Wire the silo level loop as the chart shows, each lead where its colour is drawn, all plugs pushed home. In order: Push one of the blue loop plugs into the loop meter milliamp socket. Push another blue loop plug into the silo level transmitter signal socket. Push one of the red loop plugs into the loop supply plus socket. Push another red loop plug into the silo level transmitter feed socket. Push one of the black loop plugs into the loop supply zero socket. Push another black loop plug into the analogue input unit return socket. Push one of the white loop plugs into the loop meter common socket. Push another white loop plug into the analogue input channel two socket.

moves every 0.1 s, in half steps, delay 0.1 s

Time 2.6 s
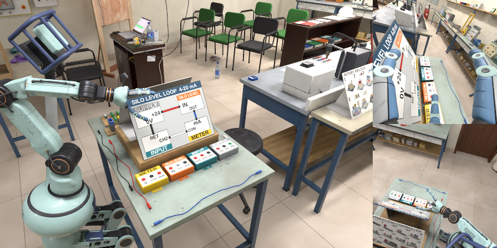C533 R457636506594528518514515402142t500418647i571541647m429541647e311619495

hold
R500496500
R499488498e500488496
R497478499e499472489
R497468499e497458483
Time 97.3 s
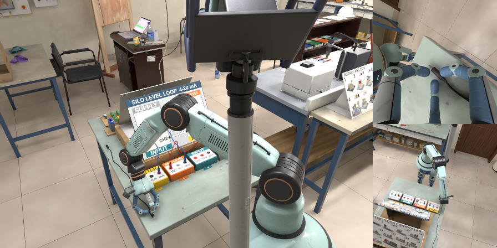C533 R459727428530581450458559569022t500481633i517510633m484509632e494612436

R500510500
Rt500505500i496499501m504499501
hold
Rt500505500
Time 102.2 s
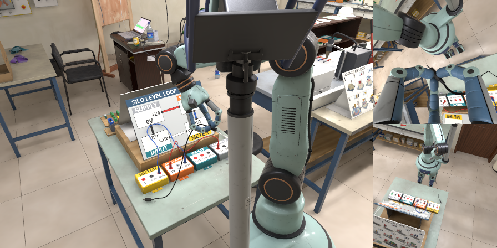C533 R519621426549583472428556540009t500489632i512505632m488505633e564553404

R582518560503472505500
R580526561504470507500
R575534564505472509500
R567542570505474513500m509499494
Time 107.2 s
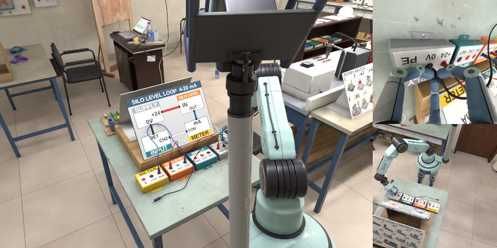C533 R546714530449585489416447488008t500490631i512506632m489506632e572599475

R506510499500500484500t500502498
R502510499502500483500
R500510500m510497494
R500508500500500496500
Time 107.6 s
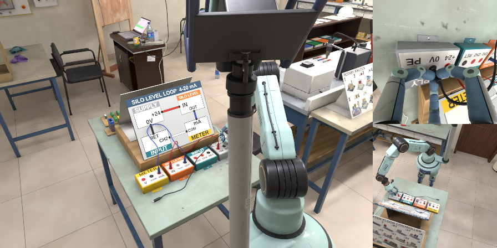C533 R547715530457590491411456488007t500492629i511505632m488505632e569598474

Rt500500501
Ri491497495
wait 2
Rm509497495
R500504500501500497500i496499498m505499498
R500502500502500495500i500500501m500500501
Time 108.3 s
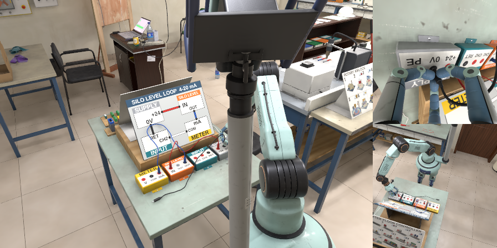C533 R547716530458590490410457488007t500491630i512505632m488505632e569598474

R500502500502500492500t500497500i502501500m498501500
R500500500503500489500t500495500i503502500m496502500
R499494498503500485500t500496500
R496486497504500479500
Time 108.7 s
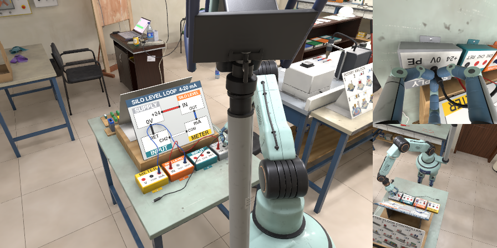C533 R548716530463593492408463487011t500489630i514506632m487506632e567596473

R495480496506500474500t500497501m500501500
R495478496507500468500t500503502i496499500m504499500
R496480497507502471500t500503502
R496482500507502476500m504499500
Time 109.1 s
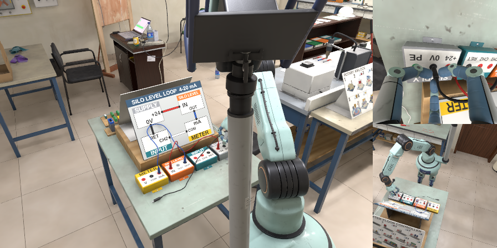C533 R547712529481598496403481486015t500486631i514507632m485508632e561590469

R497492499503500485500t500504500i496498500m504498500
Rt500504500i496498500m504498500
Rt500504500m504498500
R500504500t500504500i496498500m504498500
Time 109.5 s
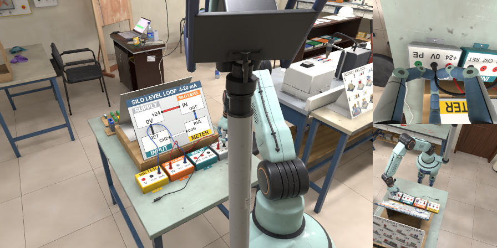C533 R547710529493600499401493486006t500491632i510506632m489506632e558588466

R500508500t500501500i499500500m501500500
R500514500t500507495i490494493m510494493
R500518500t500514489i482489483m518489484
R499520498t500518485i476486476m523486477
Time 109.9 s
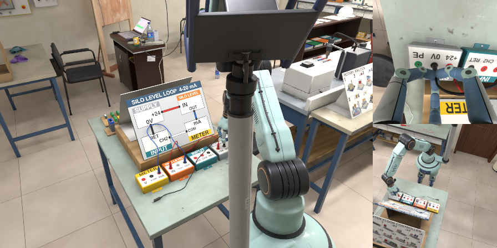C533 R547710529493600499401493486002t500493632i509505633m491506632e558588467

R499522498t500518485
R499522498
R499518498
hold
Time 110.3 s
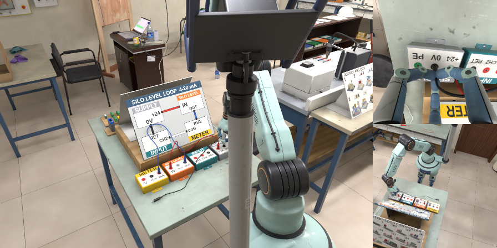C533 R547712529493600499401493486002t500494632i509505632m491506632e558589467

hold
R499514498t500515487i479487479m521487480
R499510498t500505494i489494490m510493490
R500506500t500492499i503501498m497501498
R500502500t500487501i508505501m492504501
R502498499501500502500t500486502i510506502m491506502
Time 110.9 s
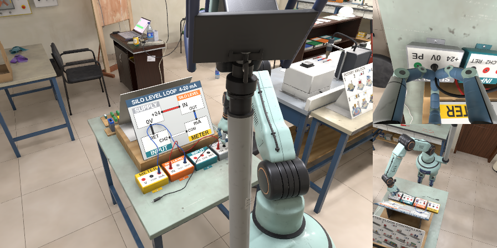C533 R547712529493600499401493486003t500492631i509504631m491505631e558589467

R503494501t500492502m492505503
R507488501t500498500i503502500m497502501
R515480503499500503500
R532468505499500507500i499500500
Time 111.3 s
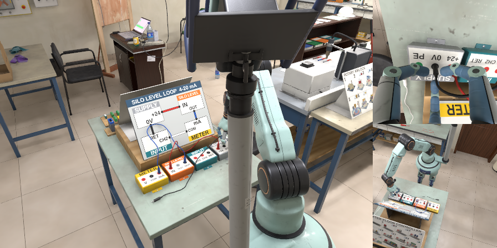C533 R548711529492600500401492486025t500480633i518510633m483510633e558588467

R548458508499500510500
R552446507498500513500
R547434506496500514500
R535424501496500514500
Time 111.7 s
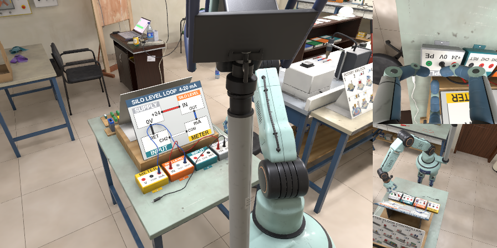C533 R557702531485599499402485486024t500480632i517510633m483510633e565584464

R519420494496502514500
R496436477494506510500
R473458460492508507500
R449476442490512506500
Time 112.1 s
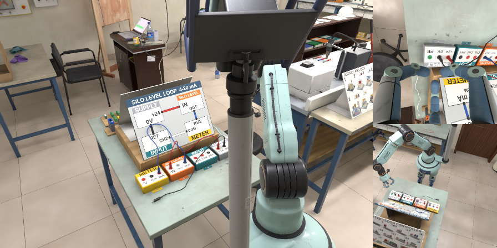C533 R561686529476597496404476489024t500480632i517510633m483510633e569578458

R433486430490514506500
R427492426490516506500
R424496426487516505500
R421500429487516505500
